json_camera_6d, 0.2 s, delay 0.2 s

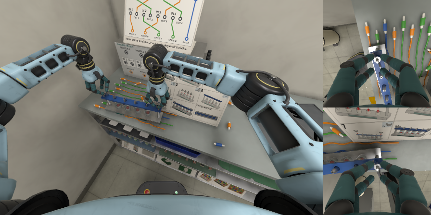R -18 -23 533, 0 62 79, 93 30 -23, 13, tips 19 -14 131, 19 15 131, -19 14 131, -19 -14 131. L -316 -92 586, 0 61 79, 49 -69 53, 13, tips 19 15 131, 19 -14 131, -19 -14 131, -19 15 131. Base. Head 0 52. Camera 554, 0 -61 -79
{"right": {"position": [-0.018, -0.023, 0.533], "rotation": [0.376, -0.730, 0.570, 0.926, 0.296, -0.232], "gripper": 0.013, "thumb": [0.019, -0.014, 0.131], "index": [0.019, 0.015, 0.131], "middle": [-0.019, 0.014, 0.131], "ring": [-0.019, -0.014, 0.131]}, "left": {"position": [-0.316, -0.092, 0.586], "rotation": [-0.873, -0.387, 0.298, 0.488, -0.691, 0.534], "gripper": 0.013, "thumb": [0.019, 0.015, 0.131], "index": [0.019, -0.014, 0.131], "middle": [-0.019, -0.014, 0.131], "ring": [-0.019, 0.015, 0.131]}, "base": [0.000, 0.000, 0.000], "head": [0.000, 0.908]}

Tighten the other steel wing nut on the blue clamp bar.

{"right": {"position": [-0.019, -0.011, 0.549], "rotation": [-0.004, -0.790, 0.613, 1.000, -0.005, 0.001], "gripper": 0.004, "thumb": [0.019, -0.010, 0.131], "index": [0.019, 0.010, 0.131], "middle": [-0.019, 0.009, 0.131], "ring": [-0.019, -0.009, 0.131]}, "left": {"position": [-0.315, -0.080, 0.602], "rotation": [-0.993, -0.094, 0.074, 0.120, -0.786, 0.607], "gripper": 0.003, "thumb": [0.019, 0.011, 0.131], "index": [0.019, -0.009, 0.131], "middle": [-0.019, -0.010, 0.131], "ring": [-0.019, 0.010, 0.131]}, "base": [0.000, 0.000, 0.000], "head": [0.000, 0.907]}
